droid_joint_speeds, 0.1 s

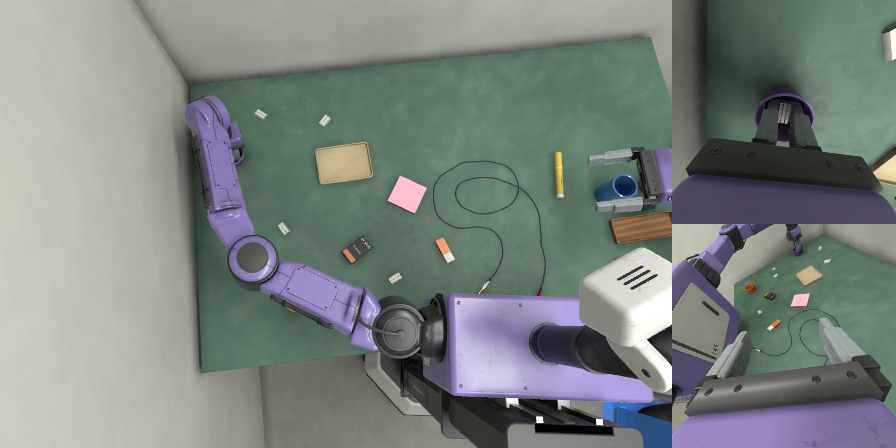R joints 141 89 56 129 135 73 -68, 361 -155 249, -3 91 -41, 98 -5 -19, 94. L joints 104 74 67 58 66 102 -31, 485 646 22, 0 0 -100, 31 -95 0, 20. Torso joints 628. Base. Camera 75 356 1068, 22 1 -98, 4 -100 0

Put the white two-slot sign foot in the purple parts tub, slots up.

[0.00, 0.00, 0.00, 0.00, 0.00, 0.00, 0.00, 0.00, 0.01, 0.00, 0.00, -0.01, -0.01, 0.01, -0.01, 0.75, 0.000, 0.000, 0.000, 0.00]
